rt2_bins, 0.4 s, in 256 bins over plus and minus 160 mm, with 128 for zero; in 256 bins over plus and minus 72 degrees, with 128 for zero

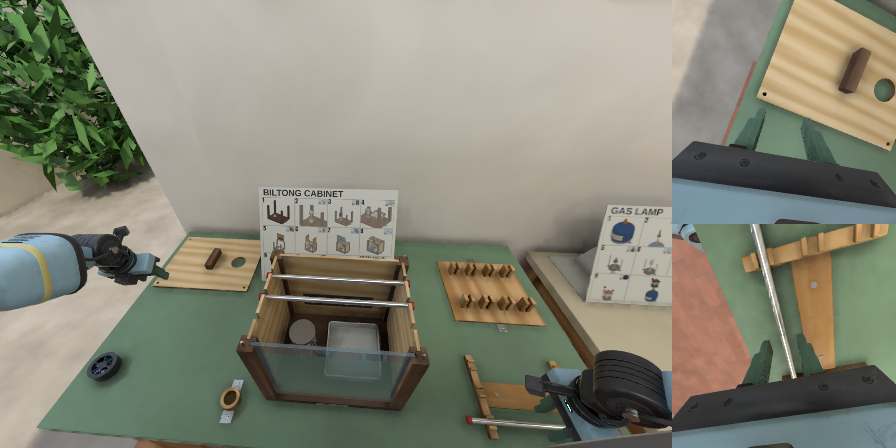R 231 -439 47, -1 -1 -100, 99 -16 0, 34. L 650 473 85, 38 0 -92, 1 -100 0, 50. Base. Head -6 40. Camera 155 -8 659, 76 -7 -64, -10 -100 0

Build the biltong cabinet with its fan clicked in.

0 129 128 111 128 127 128 176 128 128 128 128 128 128 138 128 128 128 128 128
